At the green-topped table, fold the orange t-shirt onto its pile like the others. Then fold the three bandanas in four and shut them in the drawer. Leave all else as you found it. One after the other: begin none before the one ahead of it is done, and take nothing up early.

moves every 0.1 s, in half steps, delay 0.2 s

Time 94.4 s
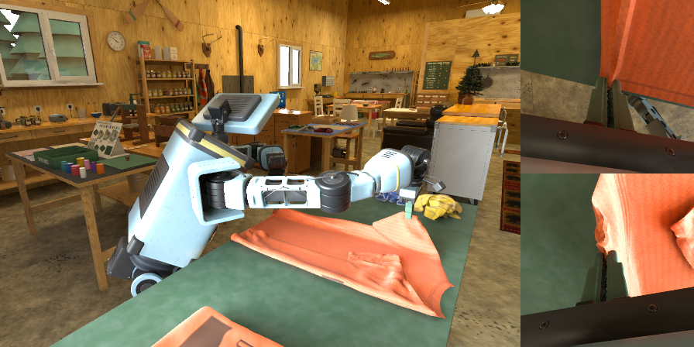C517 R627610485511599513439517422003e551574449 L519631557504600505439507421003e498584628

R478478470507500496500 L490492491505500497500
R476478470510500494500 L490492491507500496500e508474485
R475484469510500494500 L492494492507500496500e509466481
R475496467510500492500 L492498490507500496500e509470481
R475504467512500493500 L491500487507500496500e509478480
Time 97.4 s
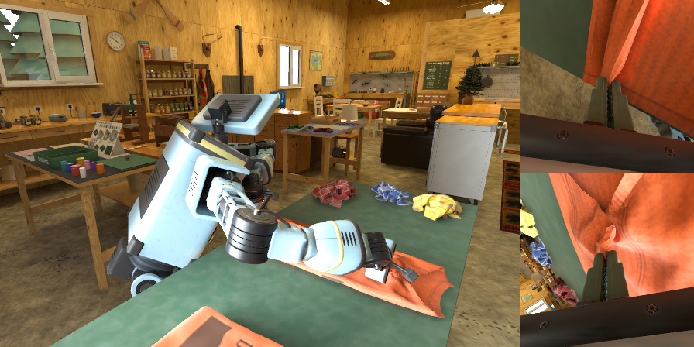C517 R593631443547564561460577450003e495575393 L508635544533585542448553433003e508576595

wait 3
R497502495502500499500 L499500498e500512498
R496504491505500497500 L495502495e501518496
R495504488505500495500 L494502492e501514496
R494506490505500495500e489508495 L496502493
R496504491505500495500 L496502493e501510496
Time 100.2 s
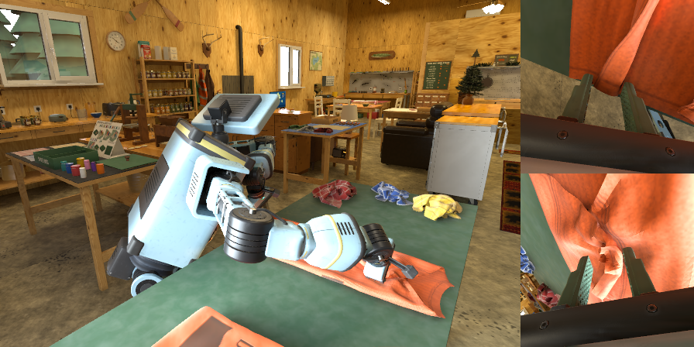C517 R590630439538578550452563439041e496574393 L505634540521594527442534426035e507571601

R502494507475500519500 L500498502487498509500
R502494507475500519500 L500498502487500509500
R502498507475500519500 L502500500490500508500
R502502507475500519504 L500500500490500508500
R505504505475500519500 L500500500489500510500
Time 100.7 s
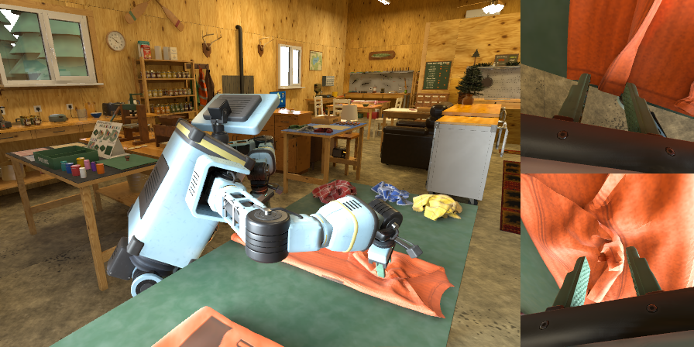C517 R590629440524592532444540428045e505577396 L505634541513598516440521423040e506573608

R504506507475500519500 L500500500489500510504
R504506507475500519500 L500500500488500507500
R502504507475500519503 L500500500488500507500
R502504507475500519500 L500500500490500508500
R502504507477500517500 L500500500490500508500
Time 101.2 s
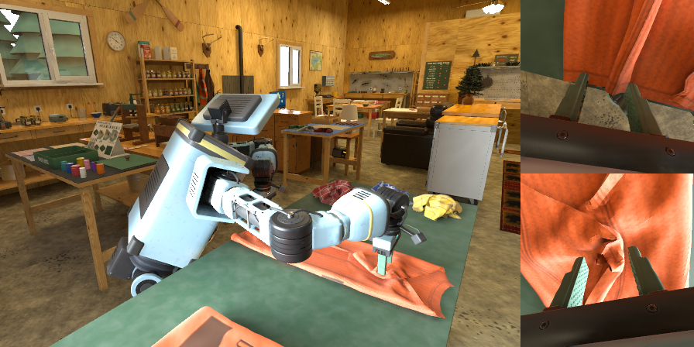C517 R591630442505600507438508422052e521582406 L505634541505600505439507421044e504578615

R503506505477500517500 L500502500487500509500
R502508500475500517500 L500502498485500511500
R500508500475500517500 L500502498485500511500
R500508500477500517500 L498502500487500511500
R500508502477500519500 L498502500487500511500
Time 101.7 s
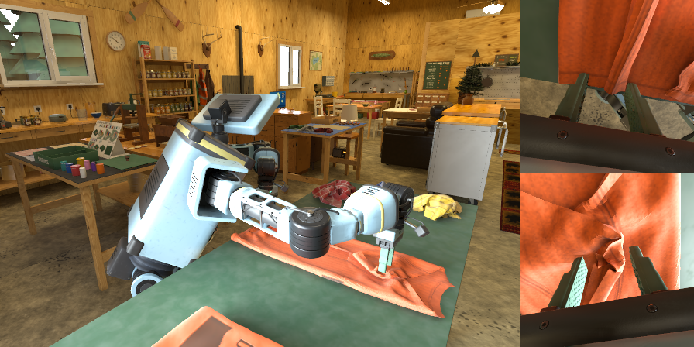C517 R592632443487598484439480423052e532585416 L505634541495600493439492421044e502583621

R500508502479498518492e530500538 L499500498487500511493
R500504498487498509500e518490521 L499500498490500506500
R498500493495500503491 L497500495496500501490
R496500493 L495500495500500500500
R495500495500500500491 L495498495502500500492
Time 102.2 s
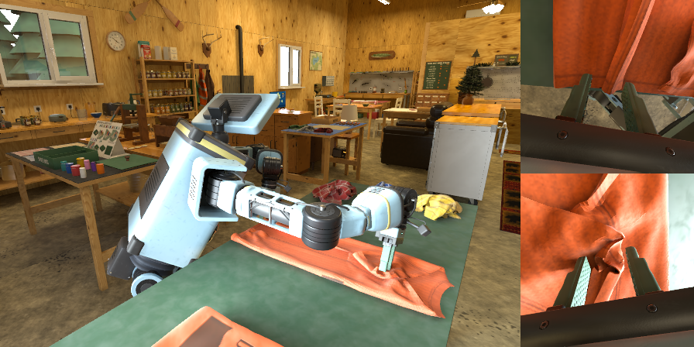C517 R592633443475592469444460428044e538585423 L505635540487598483440479423037e500587625

R495500495 L497500495
R495498495500500500491 L497500495500500500493
R497498495500500498500 L497500495
R497500495502500499492 L497498497502500499494
R495500495502500499500 L497498497
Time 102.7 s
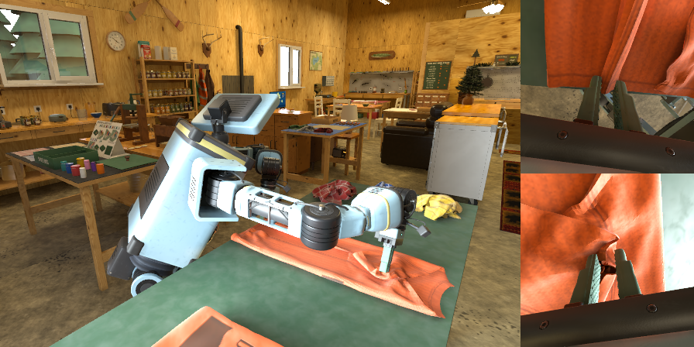C517 R590633442474591468444459428017e537585422 L504635539487598484440479423015e500587624

R495500495502500499492 L497500495502500499495
R497500495503500497500 L497500497502500499492
R497500495 L497500497502500499500
hold
L500500498500500498500
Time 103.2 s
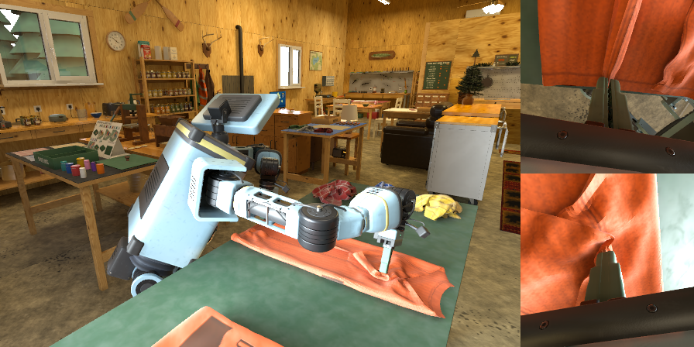C517 R589633440476593470443462427000e535585419 L503634538488598485440481422002e501586622

hold
hold
hold
R501496504502500499523 L498500500508500494500
R504494507505500497540 L499500498515500489500
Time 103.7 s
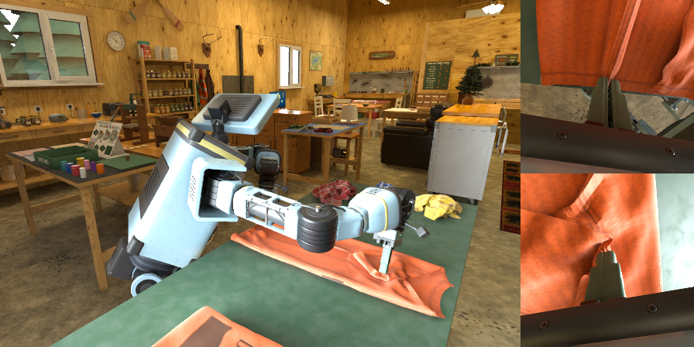C517 R589633440477593470443462427000e535585419 L503634538489598486440483422002e501586621

R504494507505500497540 L497498497520500486500
R502496507505500497533 L497500497520500486500
R502498509505500497500 L499502498517502488500
R502502507505502497506 L497504497515502489500
R503504505505500495500 L497504495515500487500e510476467
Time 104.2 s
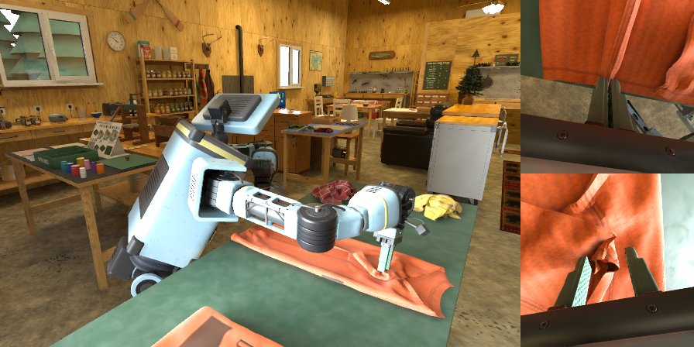C517 R590632442479594474442467426046e535584419 L502634537500600500439500421002e504580614

R503506503505500495500 L497504495513500487500
R503504503507500496500 L497504495515500489500
R503504505507500496500 L497504497515500489500
R501510504505500495500 L497506497515500489500
R500514502505500497503 L499508498513500489500
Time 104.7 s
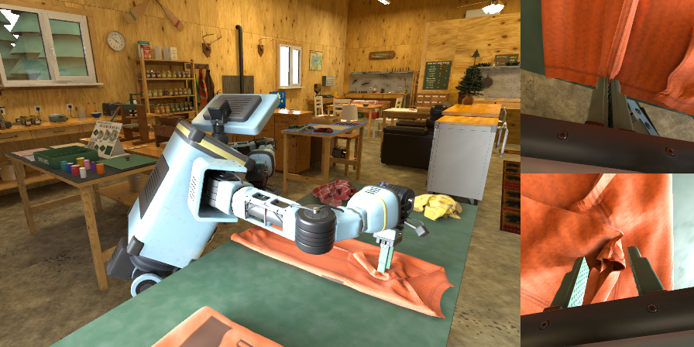C517 R591633443483597480440474424048e533585417 L501635536512598515439520423002e507574602

R499514498 L500508498511500490500
R499514498503500497493 L500506500510500494500
R499508498503500497500
R497502497502500499490
R497500495502500499500
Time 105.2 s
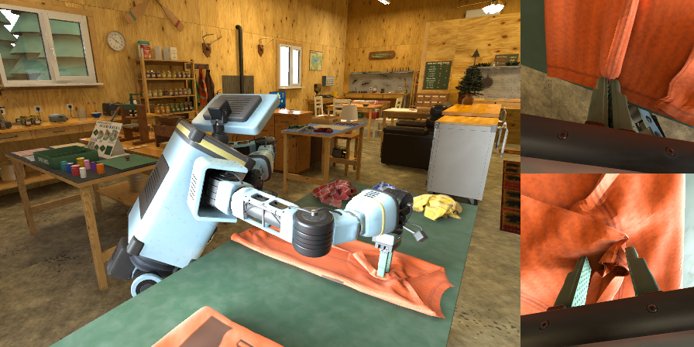C517 R591636443486598483440478423042e532585415 L501637535519595524441531425002e507572596

R495500495502500499490
R495500495502500499490
R497500495500500498492 L498500500500500498500
R497500495
R497500495502500499490
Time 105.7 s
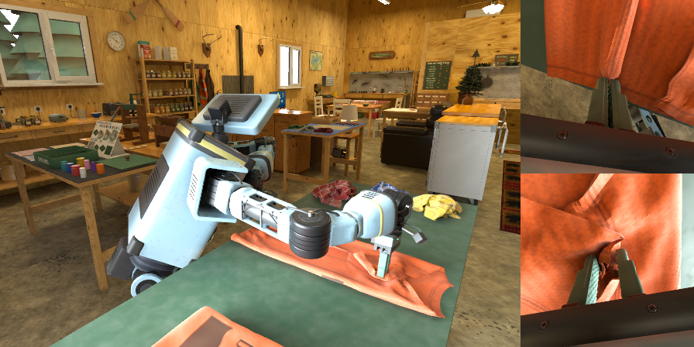C517 R590636442488598485440480423023e530585413 L501637535519595524441531425002e507572596

R497500495502500499493
R495500495502500499494
R495500495
R497500495502500500495
hold
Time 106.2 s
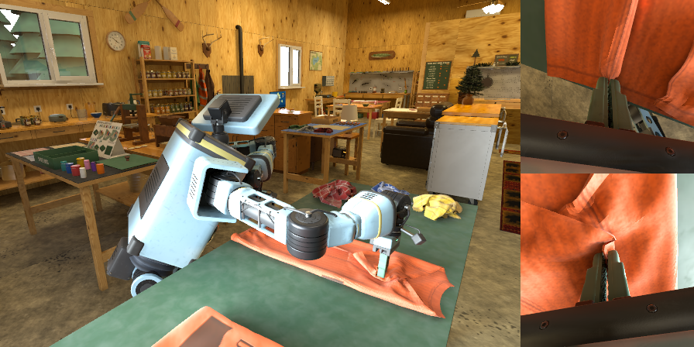C517 R589636441489598486439482423004e528585411 L501637535519595524441531425002e507572596

hold
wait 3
R497494495508500492500
R496488493518500484500
R496484493523500483500
R498482493523500483500
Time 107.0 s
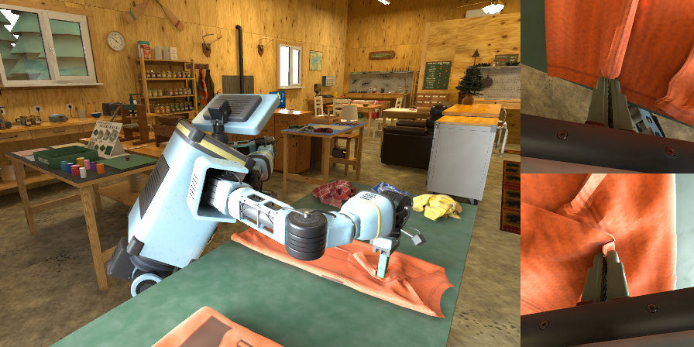C517 R588636440491599489439486422003e526584410 L501637535519595524441531425002e507572596

R498482493523500483500
R496484493523500483500
R496492493520502484500
R496498491520500484500
R496502491520500484500
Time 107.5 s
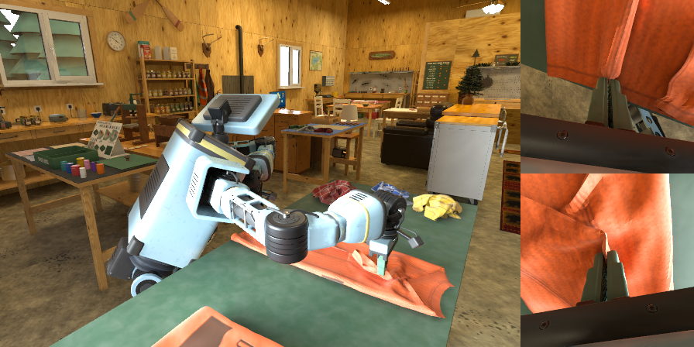C517 R587631438508599510439512422003e513580401 L501637535519595524441531425002e507572596

R496502491520500484500
R496502491520500484500
R496502493520500484500
R496500493520500484500
R496502491520500486500e462498487
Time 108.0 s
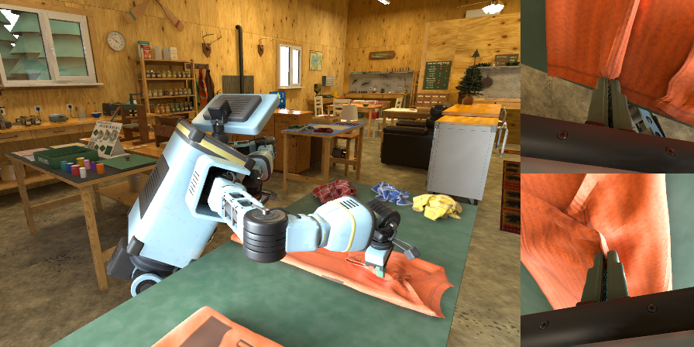C517 R586631435524593529443538427003e499575394 L501637535519595524441531425002e507572596

R496504491520500486500e469500491
R498506493518500486500
R497508495517500488500 L500502500
R499506498517500488500
R499506494515500487500
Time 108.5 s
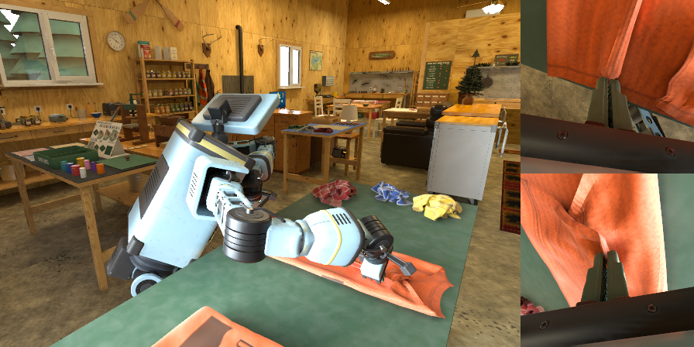C517 R585632433535583543449556435003e492574392 L501637535519595524441531425002e507572596

R498508493515500487500
R496508493517500488500
R497506495515500489500
R499504498510500492500
hold
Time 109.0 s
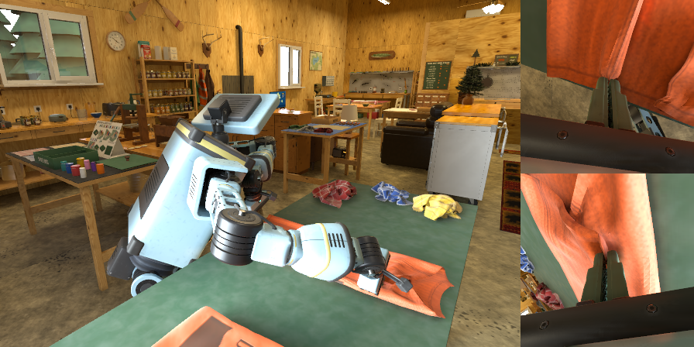C517 R584635432545569557457572446003e486575391 L501637535519595524441531425002e507572595

R500500500500500500500
hold
hold
hold
hold
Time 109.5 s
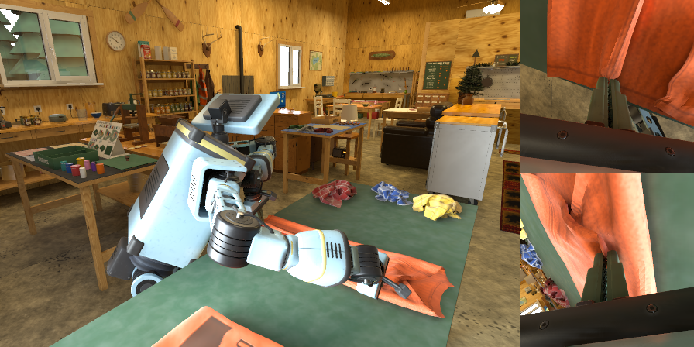C517 R584635432546567558459574448003e486576391 L501637535519595524441531425002e507572595

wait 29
R500498498500500500519 L500500498500500502520
R497494495 L499500496492500506500
R493492494 L496500493487500511500
R495494497500498500500 L497500495490500508500
L500500498495500503500
R497502497497500503500 L499500498495500505500
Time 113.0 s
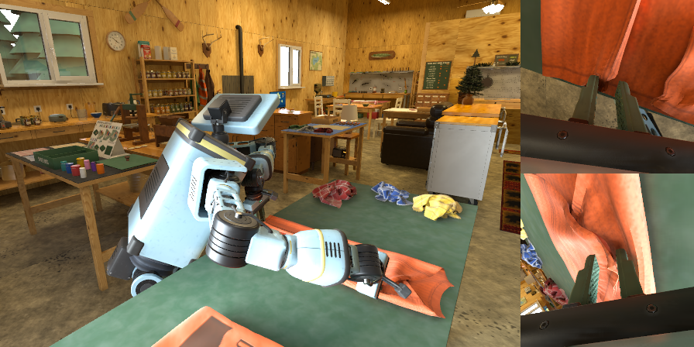C517 R583634431546567558459574447022e485575391 L500637534515597520440525424022e507574598

R494502492495500505500 L495500495490500508500
R491500487492500506500 L492500490487500509500
R488498483490500508500 L489500485485500511500
R484498480490500508500 L487500485483498512500
R485498478490500506500 L487500485482500514500
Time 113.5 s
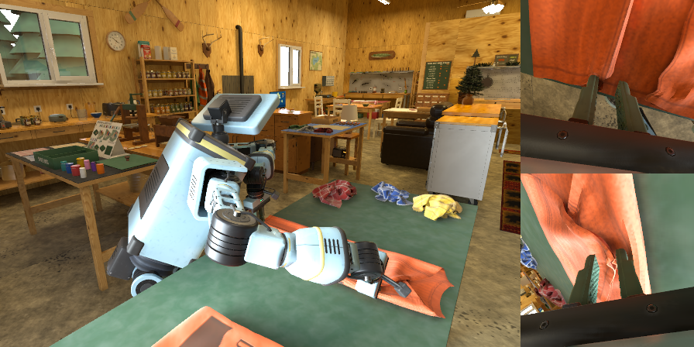C517 R582634429544571556457571444022e485574391 L500637533509599512439515422022e507577602

R484498480490500506500 L487500485482500514500
R486496482490500508506 L489498485485500513506
R493482496487500513500 L494486490490500508500
R500464508482500514505 L502472499495500503505
R505456515480500516500 L505466503497500503500
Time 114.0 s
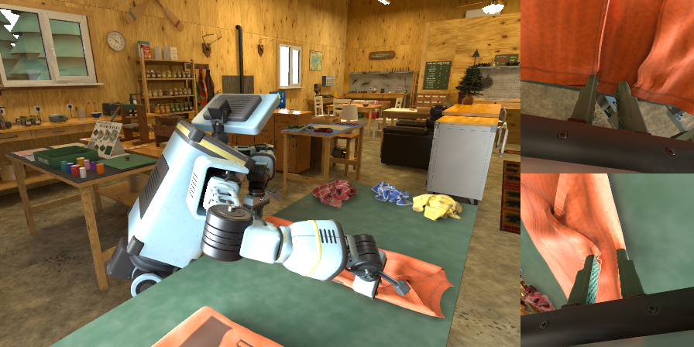C517 R578633424538578549452562438028e482572390 L496637529496600496438495421028e506583607

R505456515480500516506 L503466503497500503506e498480508
R505456515480500516500e535508506 L503466503498500501500
R505456514480500516505 L505466503498500501506
R505454514480500516500 L505466503497500503500
R505454515480500516506 L503464503497500503505
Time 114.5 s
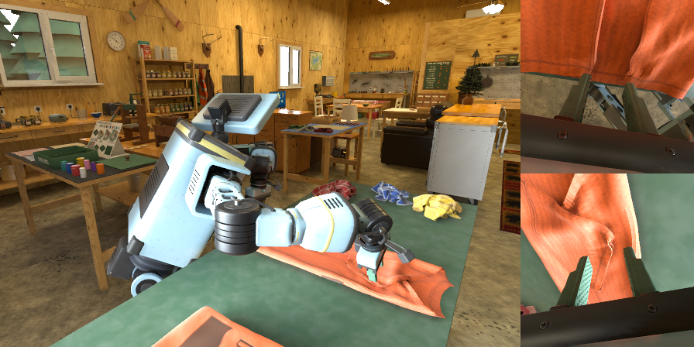C517 R578622427526591533444542429039e489570392 L497628529494599492439490422039e505579609

R505456515480498516500 L504466501498500501500
R503458511480498514500 L504470501498500501500
R502474507487500509500 L503480503
hold
hold
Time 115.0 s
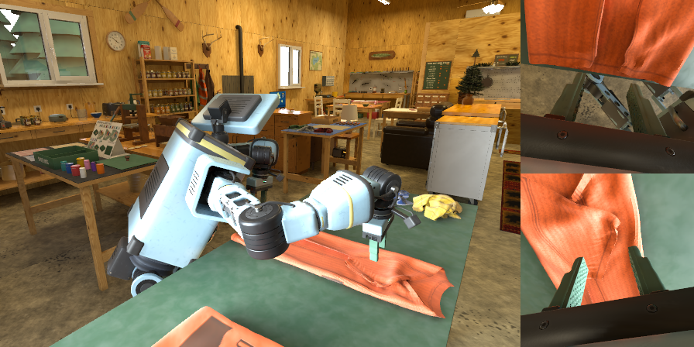C517 R580609431511598514440518422050e505575396 L498619530491599490439486422050e505576611

R498500500
R497500503500498498503 L500500500500500500503
R495502521495488495500 L506500510503502497500
R489502538489476493500 L511500521506504493500
R486502548488470491500 L514500528506506491500
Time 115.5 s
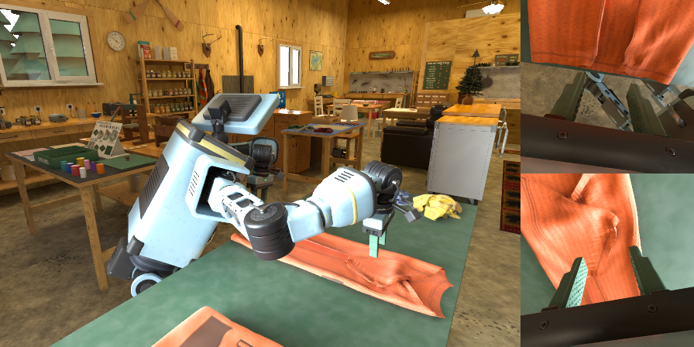C517 R579608431511598514440517422053e505575396 L498618530491599490439486422053e505575611

R486502548488470489504 L516498528507508489504
R486502548488472491500 L516498527507506489500
R486502548488472491500 L514498526506506491503
R488504549488470491500 L514498526508506492500
R488502549488470491505 L516498527509506490500
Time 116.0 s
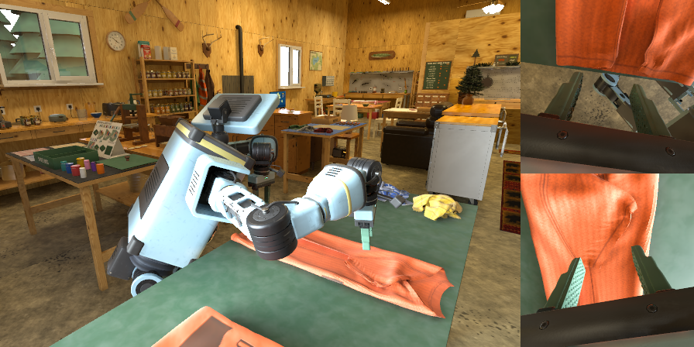C517 R576609443517598506463512408057e507575397 L502618536499600495434496425057e504573615

R486502548488470491500 L516498527507506489500
R486502550490470491500 L514498526506506491504
R486502550488472491500 L514498526508506492500
R488502549488472491505 L514498526508506492503
R488502549488470491500 L514498526506506491500
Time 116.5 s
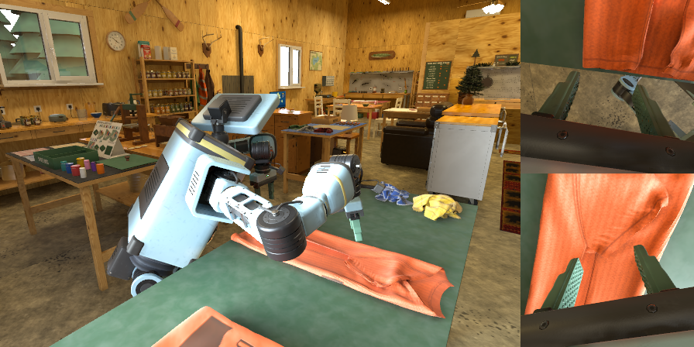C517 R573609457524597500491503400062e512578400 L506617544508600502430507429064e502570619

R486502548488470491500 L516498527506506491500
R486502550488472491500 L516498527507506489500
R488502549488472491504 L514498526507506489505e490484514
R488500551488470491500e533506524 L514498526508506492500
R488500551488470491503 L514498526508506492500
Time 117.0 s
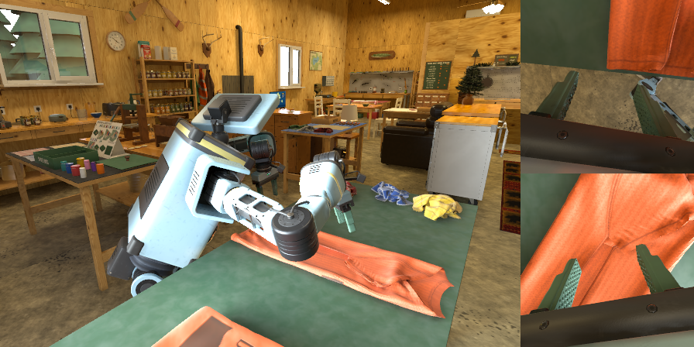C517 R569610471534594496518490402067e521582406 L510617551517598508427518434067e500568623

R488502551488470489500 L516498527507506489500
R488502551488470491500 L516498527507506489504
R486502550488472491500 L514498526506506491500
R486502550490472491504 L514496526506506491503
R488502551490470491500 L515496524508506492500
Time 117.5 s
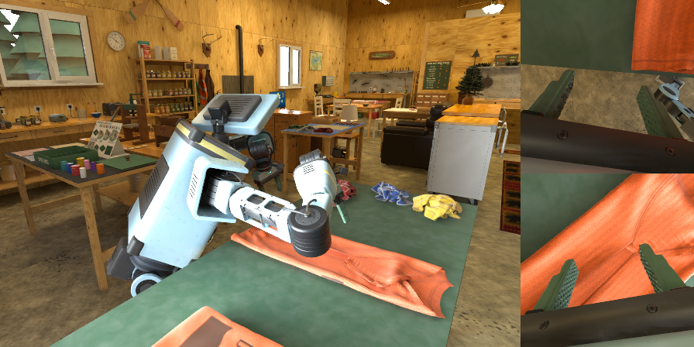C517 R566610486544590496546474415074e533585416 L515616559527595514425530440076e497565629

R488500551488470491503e531500540 L515498524508506492500
R488500551488472491500e531490542 L517498525506506491500
R485502552488472489500e529484542 L516498527507506489505
R485502552488470489500e526480537 L514498526507506489500
R488500551488470491505e525476543 L514496526506506491500
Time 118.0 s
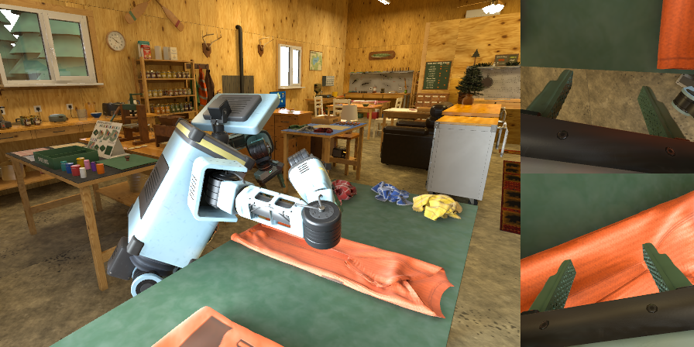C517 R562611500552585499564461434081e541584428 L519615566536592518425540447084e494563633

R486502550488470491500e523472542 L514496526506506491500
R485502552488472491500e524474547 L514496526508506492504
R485500552488472491500e522480544 L515496524508506492500
R488500551488470491504e518482545 L517498525507506489503
R488502551488470491500e518488545 L516498527507506489500
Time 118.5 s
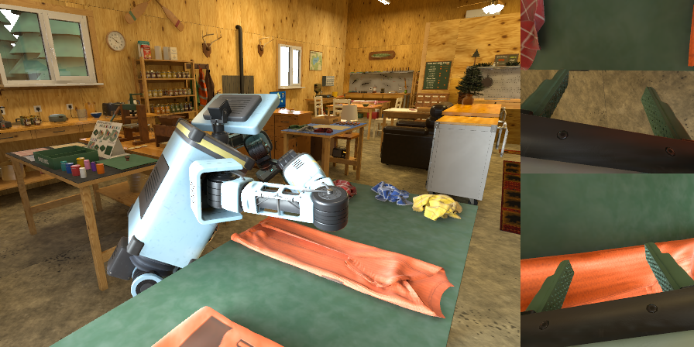C517 R559611513559581505574449456086e547578437 L523614572544587521426549454088e491562637

R485502552488470491503e517496549 L514496526506506491500
R485500554488470491500e515494549 L515494524506506491500
R485500552488472491500e513490548 L515496524507506489504
R485504552488472491500e511492550 L514500526506506491500
R485502554490470491505 L514496526508506492503
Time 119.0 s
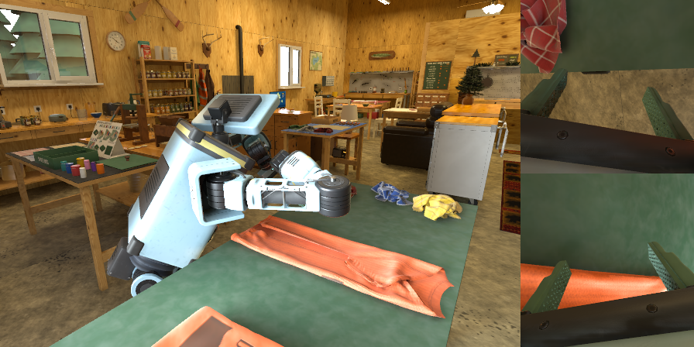C517 R555611527563576512577438485093e552575451 L527613579553581524428558461091e487561642

R485500554490470491500 L515496524509506490500
R485502552488470489500 L515496524507506489500
R485502552488470489500 L514496526506506491500
R484502548490474491500 L515496524506504491500
R489502528493484496500 L509498514
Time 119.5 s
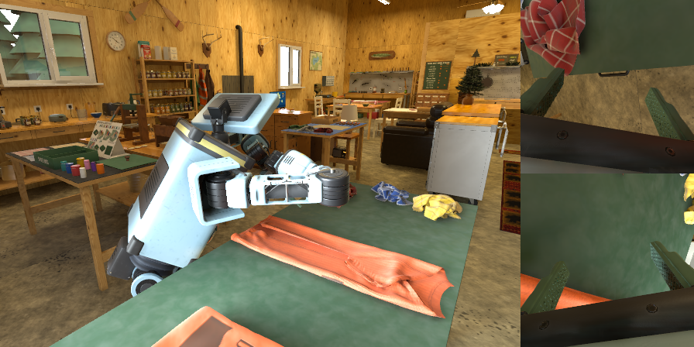C517 R551612543566572523570431517098e555573466 L532612587563573526433568471098e482562648

R498500510498494500503 L503500503500502498503
L500500498
hold
hold
hold
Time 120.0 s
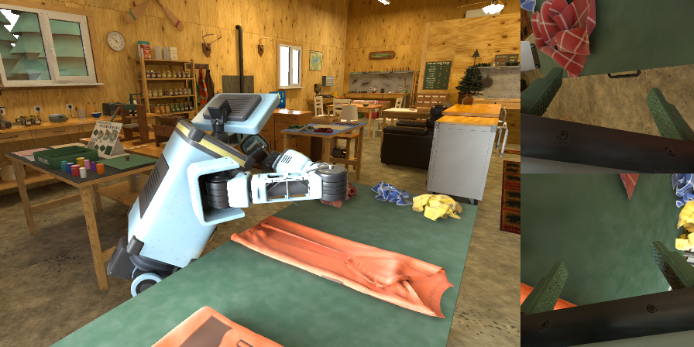C517 R550612549565571526566430527101e555573469 L533612589566571526434571474101e481562649

B499501498
B498504493
B496508485
B493512477
B490516469
B488520462
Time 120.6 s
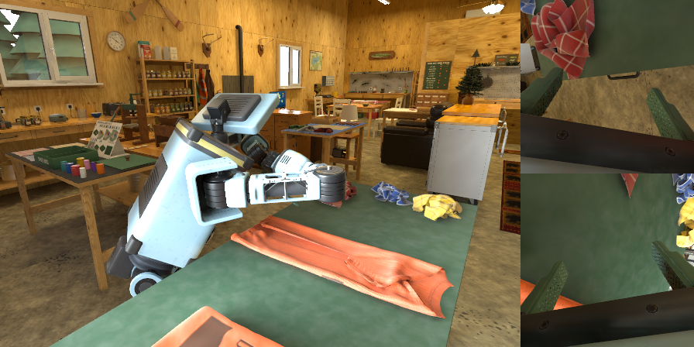C517 R549612547565571525567430525101e552573467 L533612588566571524434570475101e482562649

B486523455
B485526449
B484530444
B482533439
B481534435
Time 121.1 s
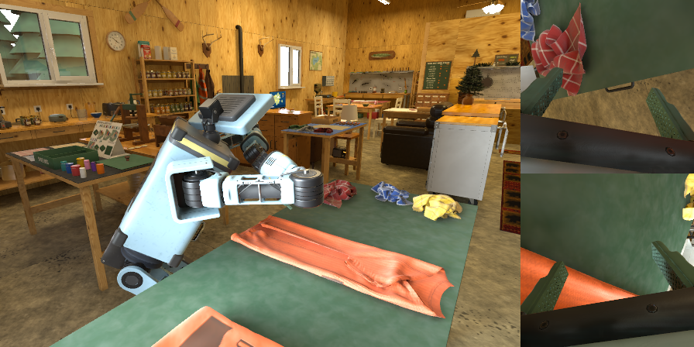C517 R539612535569571513570430513101e525573456 L531612579569571513430570487101e493562648

B480536431
B479538429
B479539427
R500500502498500500500 B479539426
B479539426
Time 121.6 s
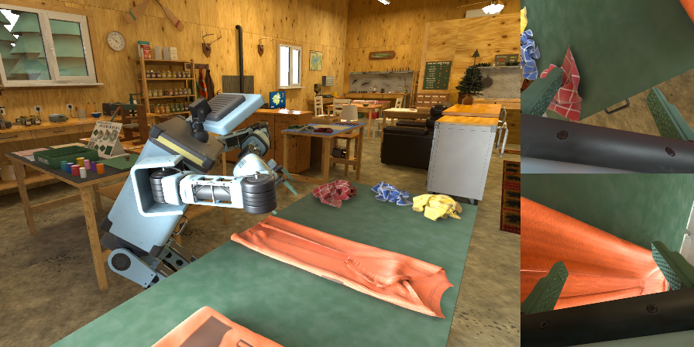C517 R524612523570571497571430496101e495573449 L526612567570571496429570503101e503562644

L500500500 B479538427
B480538428
B480537431
B481534435
B482532439
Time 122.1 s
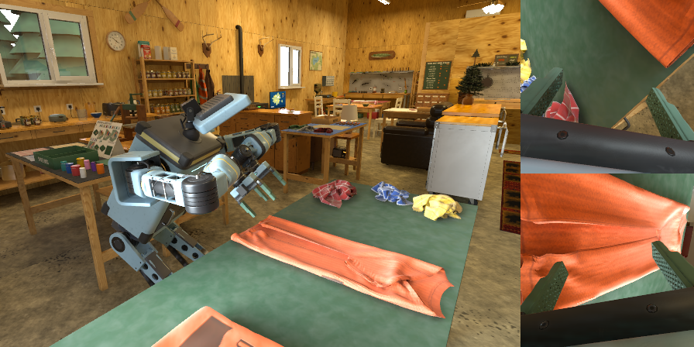C517 R503612514567571477567430477101e455573451 L517612555567571477433570523101e517562635

B484530443
B485527449
R502500500 B486523455
B488520462
B491516469
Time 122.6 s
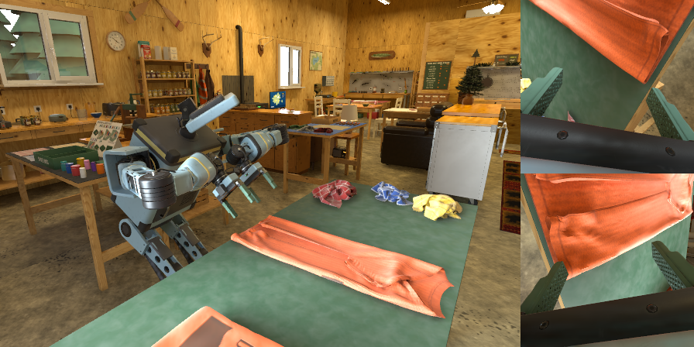C517 R483612511559571461560430462101e418573462 L507612548559571461441570539101e526562624

B493512476
B495508484
B497504492
hold
hold
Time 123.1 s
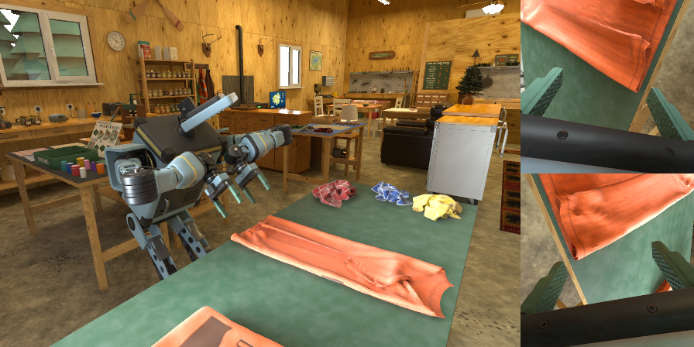C517 R475612511555571456556430456101e409573467 L502612546555571456444571544101e528562621

R500504498 L500504498
R504524501499500498500 L504524501499500498500
R506544501 L506544501
R506554499497498497500 L506554501497498497500
R507556498497498495500 L506554499497498495500
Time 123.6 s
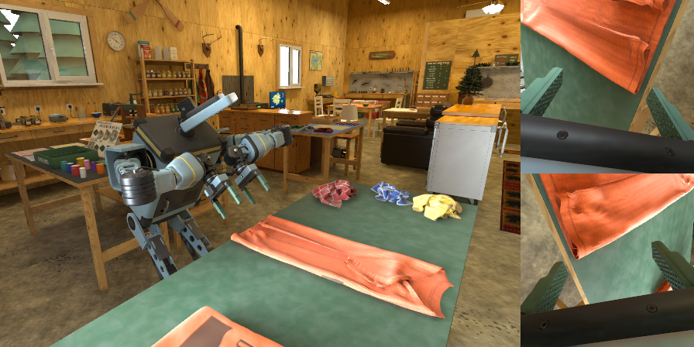C517 R475616511556570455555429456101e409576468 L502616545555570455445571544101e529565620

R508556500497498495500 L506554499497498495500
R508554502497500495500 L508554500497498495500e502528492
R504552501 L506554501
R502550499499500498500e501522502 L502552500499500498500
R502550499 L500552498499500498500
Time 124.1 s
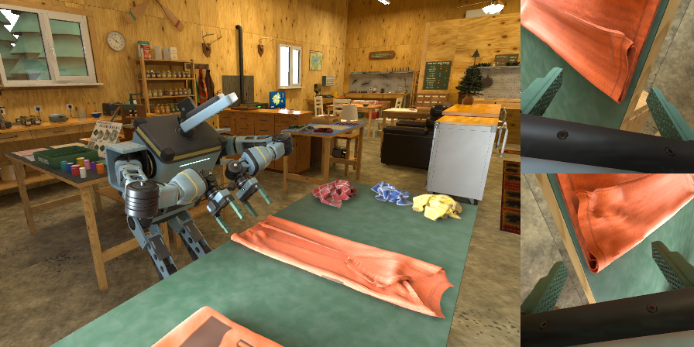C517 R477629511558567454553426459101e410584469 L504629545559567454447574541101e529573618

R502550499499498498500 L502550499499500498500
R500552498499500498500 L502550499499500498500
R500546498499500498500 L502546499499500498500
R500528500 L500528500
R500510500
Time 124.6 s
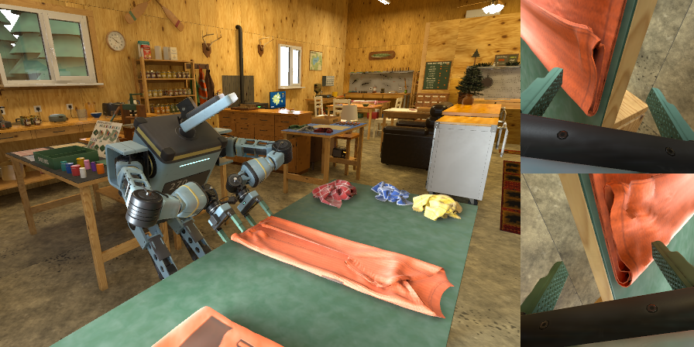C517 R478643510560565453551424460101e410592470 L505643545560565454449576540101e528582616

L500500500
hold
hold
R500500500 L500502500
R500502500
L500504500
